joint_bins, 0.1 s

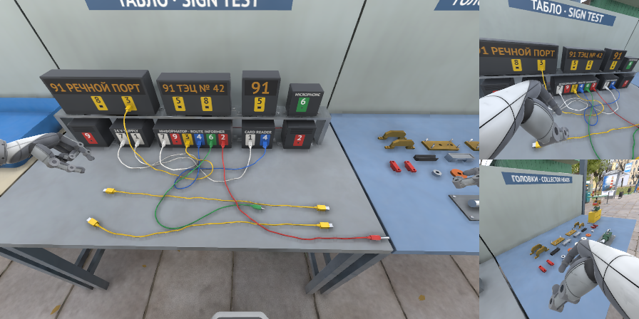R joints -33 65 28 138 32 -67 109, 448 -561 1045, 58 27 -77, 42 -91 0, 15, tips 16 29 122, 18 73 124, 7 47 80, -11 43 71. L joints -4 64 20 118 93 -67 31, 514 437 1029, -1 -64 -77, -100 1 0, 15, tips 15 -28 134, 16 -73 136, 7 -47 80, -11 -43 71. Torso joints 735. Base. Head 0 46. Camera 132 -3 1435, 70 0 -72, 0 -100 0

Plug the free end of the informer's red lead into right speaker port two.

128 128 128 129 128 128 128 36 128 128 128 128 128 128 128 128 128 128 128 128 128 128 129 128 128 128 128 38 128 128 128 128 128 128 128 128 128 128 128 128 128 128 123 128 128 128
